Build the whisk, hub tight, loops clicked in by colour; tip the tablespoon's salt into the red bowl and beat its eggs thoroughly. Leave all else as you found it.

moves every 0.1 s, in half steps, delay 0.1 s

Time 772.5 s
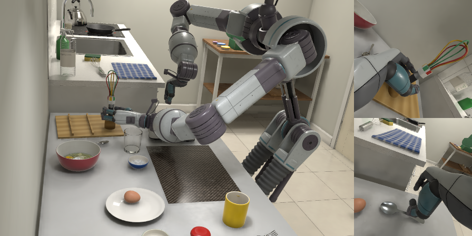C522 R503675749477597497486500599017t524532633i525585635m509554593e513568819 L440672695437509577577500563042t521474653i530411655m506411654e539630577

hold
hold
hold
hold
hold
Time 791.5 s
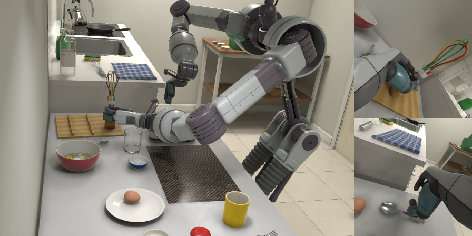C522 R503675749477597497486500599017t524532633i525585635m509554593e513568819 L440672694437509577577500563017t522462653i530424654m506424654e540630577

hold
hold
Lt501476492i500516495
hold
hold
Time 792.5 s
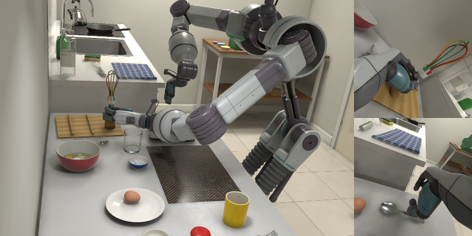C522 R503675749477597497486500599017t524532633i525585635m509554593e513568819 L440672694437509577577500563017t522462653i531424655m506424654e540630577

hold
hold
hold
hold
hold
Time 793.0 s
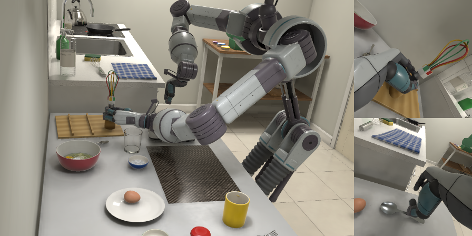C522 R503675749477597497486500599017t524532633i525585635m509554593e513568819 L440672694437509577577500563017t522462653i531424655m506424654e540630577

hold
hold
hold
hold
hold
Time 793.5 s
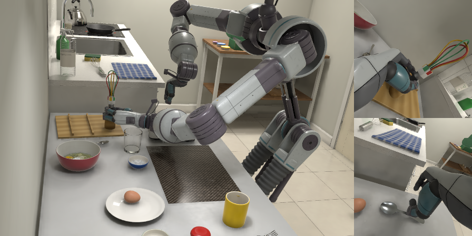C522 R503675749477597497486500599017t524532633i525585635m509554593e513568819 L440672694437509577577500563017t522462653i531424655m506424654e540630577

hold
hold
hold
hold
hold
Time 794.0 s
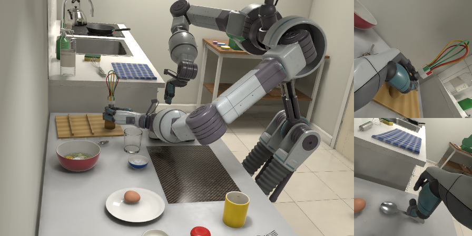C522 R503675749477597497486500599017t524532633i525585635m509554593e513568819 L440672694437509577577500563017t522462653i531424655m506424654e540630577

hold
hold
hold
hold
hold
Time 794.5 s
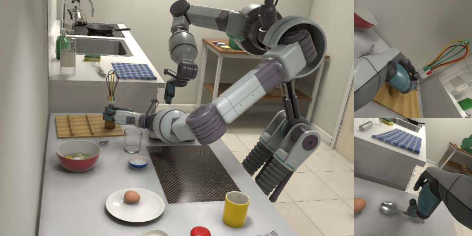C522 R503675749477597497486500599017t524532633i525585635m509554593e513568819 L440672694437509577577500563017t522462653i531424655m506424654e540630577

hold
hold
hold
hold
hold
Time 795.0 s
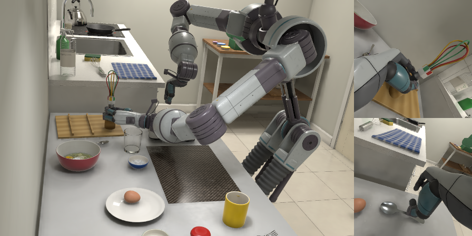C522 R503675749477597497486500599017t524532633i525585635m509554593e513568819 L440672694437509577577500563017t522462653i531424655m506424654e540630577

hold
hold
hold
hold
hold
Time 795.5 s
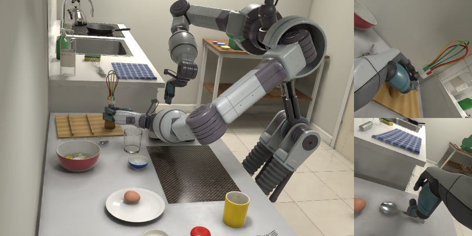C522 R503675749477597497486500599017t524532633i525585635m509554593e513568819 L440672694437509577577500563017t522462653i531424655m506424654e540630577

hold
hold
hold
hold
hold
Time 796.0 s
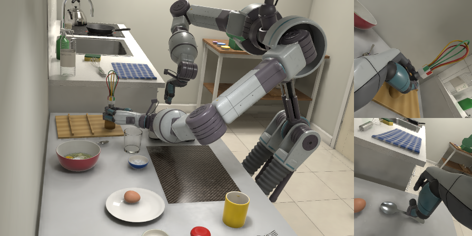C522 R503675749477597497486500599017t524532633i525585635m509554593e513568819 L440672694437509577577500563017t522462653i531424655m506424654e540630577

hold
hold
hold
hold
hold
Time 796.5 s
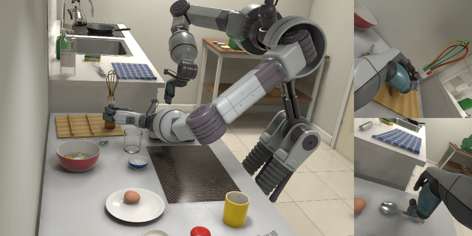C522 R503675749477597497486500599017t524532633i525585635m509554593e513568819 L440672694437509577577500563017t522462653i531424655m506424654e540630577

hold
hold
hold
hold
hold
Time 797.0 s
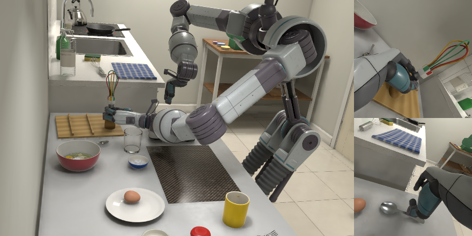C522 R503675749477597497486500599017t524532633i525585635m509554593e513568819 L440672694437509577577500563017t522462653i531424655m506424654e540630577

hold
hold
hold
hold
hold
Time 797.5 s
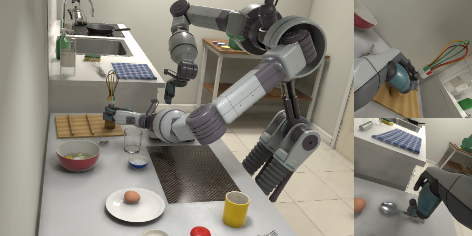C522 R503675749477597497486500599017t524532633i525585635m509554593e513568819 L440672694437509577577500563017t522462653i531424655m506424654e540630577

hold
hold
hold
hold
hold
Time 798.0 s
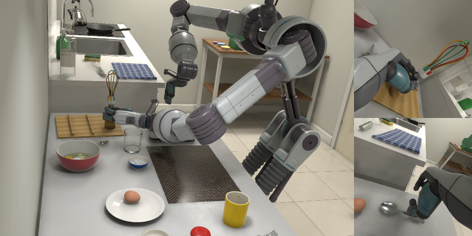C522 R503675749477597497486500599017t524532633i525585635m509554593e513568819 L440672694437509577577500563017t522462653i531424655m506424654e540630577

hold
Lt502476492
hold
hold
hold
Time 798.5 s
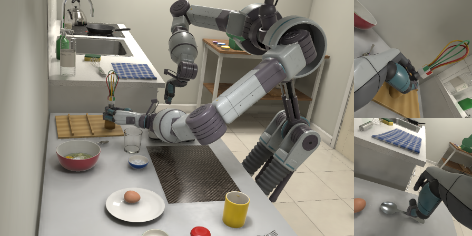C522 R503675749477597497486500599017t524532633i525585635m509554593e513568819 L440672694437509577577500563017t522462653i531424655m506424654e540630577

hold
hold
hold
hold
hold
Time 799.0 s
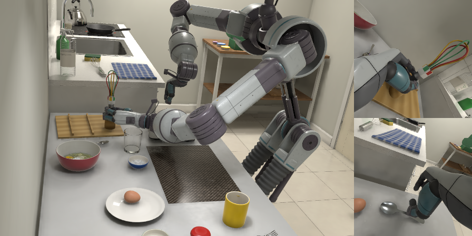C522 R503675749477597497486500599017t524532633i525585635m509554593e513568819 L440672694437509577577500563017t522462653i531424655m506424654e540630577

hold
hold
hold
hold
hold
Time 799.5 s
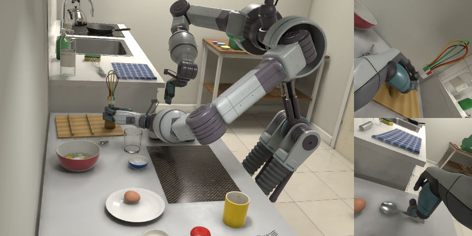C522 R503675749477597497486500599017t524532633i525585635m509554593e513568819 L440672694437509577577500563017t522462653i531424655m506424654e540630577

hold
hold
hold
hold
hold
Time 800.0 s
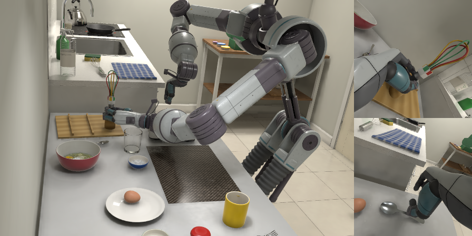C522 R503675749477597497486500599017t524532633i525585635m509554593e513568819 L440672694437509577577500563017t522462653i531424655m506424654e540630577

hold
hold
hold
hold
hold
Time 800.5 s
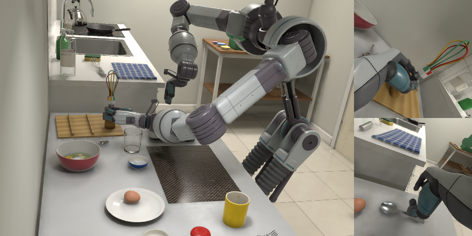C522 R503675749477597497486500599017t524532633i525585635m509554593e513568819 L440672694437509577577500563017t522462653i531424655m506424654e540630577

hold
hold
hold
hold
hold
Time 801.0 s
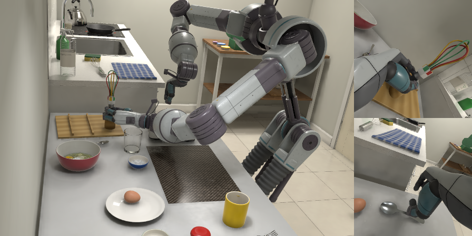C522 R503675749477597497486500599017t524532633i525585635m509554593e513568819 L440672694437509577577500563017t522462653i531424655m506424654e540630577

hold
hold
hold
hold
hold
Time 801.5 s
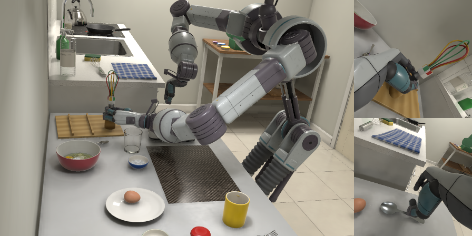C522 R503675749477597497486500599017t524532633i525585635m509554593e513568819 L440672694437509577577500563017t522462653i531424655m506424654e540630577

hold
Lt503476492i498516494
hold
hold
hold
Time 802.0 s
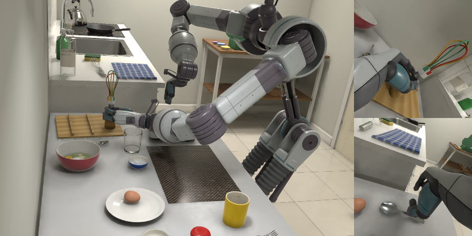C522 R503675749477597497486500599017t524532633i525585635m509554593e513568819 L440672694437509577577500563017t522462653i529424654m506424654e540630577

hold
hold
hold
hold
hold
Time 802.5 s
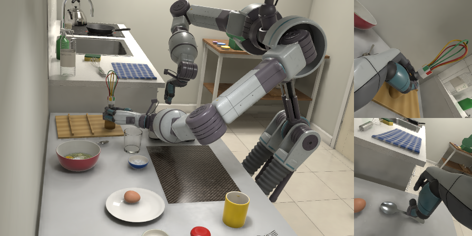C522 R503675749477597497486500599017t524532633i525585635m509554593e513568819 L440672694437509577577500563017t522462653i529424654m506424654e540630577

hold
hold
hold
hold
hold
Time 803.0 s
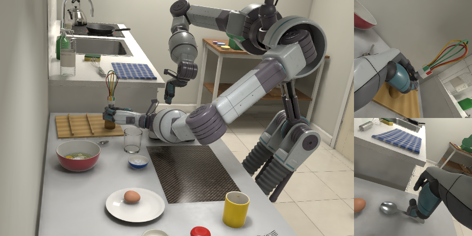C522 R503675749477597497486500599017t524532633i525585635m509554593e513568819 L440672694437509577577500563017t522462653i529424654m506424654e540630577

hold
hold
hold
hold
hold
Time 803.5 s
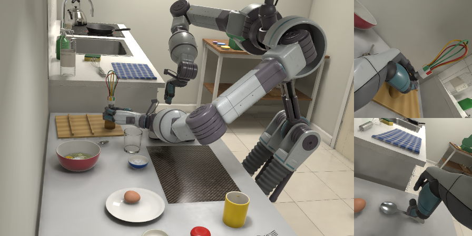C522 R503675749477597497486500599017t524532633i525585635m509554593e513568819 L440672694437509577577500563017t522462653i529424654m506424654e540630577

hold
hold
hold
hold
hold
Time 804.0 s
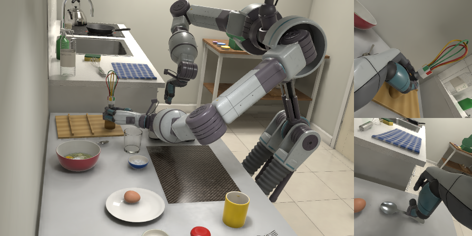C522 R503675749477597497486500599017t524532633i525585635m509554593e513568819 L440672694437509577577500563017t522462653i529424654m506424654e540630577

hold
hold
hold
hold
hold
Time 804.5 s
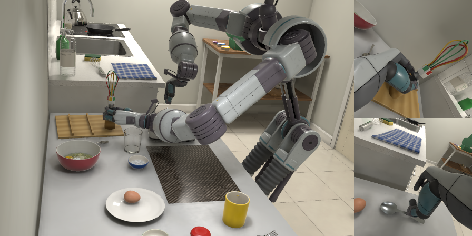C522 R503675749477597497486500599017t524532633i525585635m509554593e513568819 L440672694437509577577500563017t522462653i529424654m506424654e540630577

hold
hold
L500498500t502476492
L500492500
L500484500e494488495
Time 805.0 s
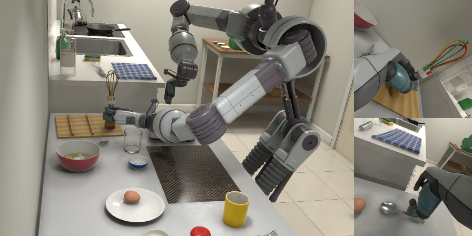C522 R503675749477597497486500599017t524532633i525585635m509554593e513568819 L440672694437509577577500563017t522462653i529424654m506424654e540630577

L500476500e493484493
L500466500e493482490
L500458500e495480489
L500452500e493476487
L500454500e493478487
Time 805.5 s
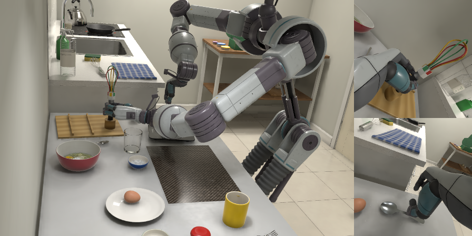C522 R503675749477597497486500599017t524532633i525585635m509554593e513568819 L440665694437509577577500564017t521462653i529424654m506424654e538626574

L500464500e493482490
L500476500
L500488500
hold
L500498500
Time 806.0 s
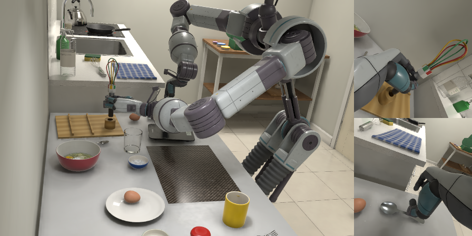C522 R503675749477597497486500599017t524532633i525585635m509554593e513568819 L440657694437509577577500564017t521462653i529424654m506424654e537622572

hold
hold
hold
hold
hold
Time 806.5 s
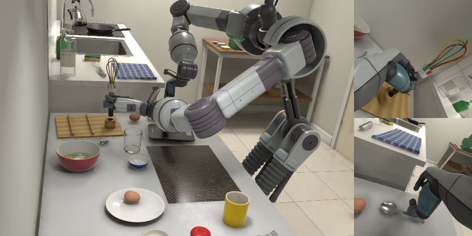C522 R503675749477597497486500599017t524532633i525585635m509554593e513568819 L440657694437509577577500563017t521462653i529424654m506424654e537622572

hold
hold
hold
hold
hold
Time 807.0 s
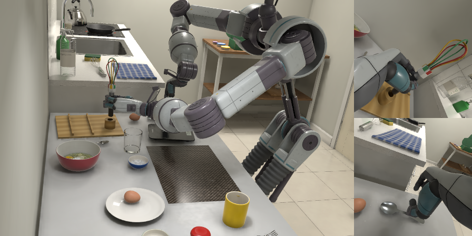C522 R503675749477597497486500599017t524532633i525585635m509554593e513568819 L440657694437509577577500563017t521462653i529424654m506424654e537622572

hold
hold
hold
Lt501476492i501516494
hold
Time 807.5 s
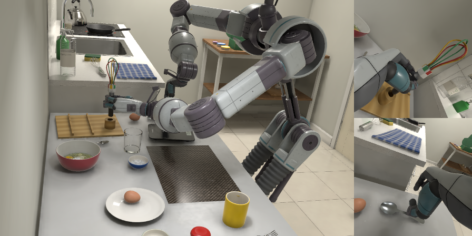C522 R503675749477597497486500599017t524532633i525585635m509554593e513568819 L440657694437509577577500563017t521462653i529424654m506424654e537622572

hold
hold
hold
hold
hold
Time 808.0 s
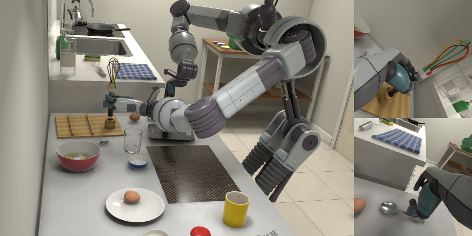C522 R503675749477597497486500599017t524532633i525585635m509554593e513568819 L440657694437509577577500563017t521462653i530425654m506424654e537622572

hold
hold
hold
hold
hold
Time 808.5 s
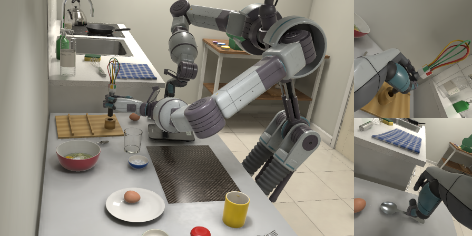C522 R503675749477597497486500599017t524532633i525585635m509554593e513568819 L440657694437509577577500563017t521462653i530425654m506424654e537622572

hold
hold
hold
hold
hold
